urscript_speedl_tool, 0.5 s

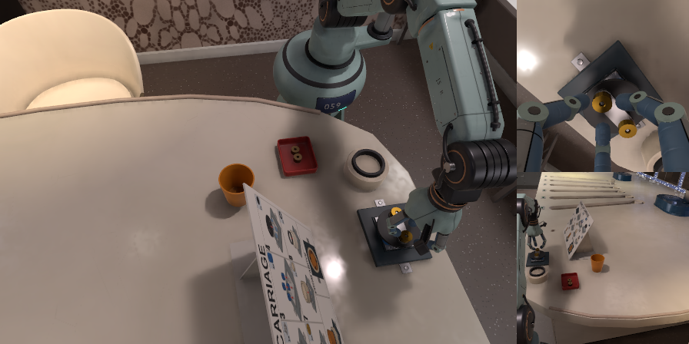R 322 641 261, 0 100 -1, -48 1 88, 34, tips 0 -25 147, 21 12 146, -22 13 146. Base. Camera 723, 0 84 54, 100 -1 0

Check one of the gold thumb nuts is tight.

speedl(in_tool([-0.011, 0.029, -0.014, 0.01, 0.00, -0.70]), a=5)
rq_move(191)
set_thumb([0.000, 0.000, 0.000])
set_index([0.000, 0.000, 0.000])
set_middle([0.000, 0.000, 0.000])
set_base([0.000, 0.000, 0.000])
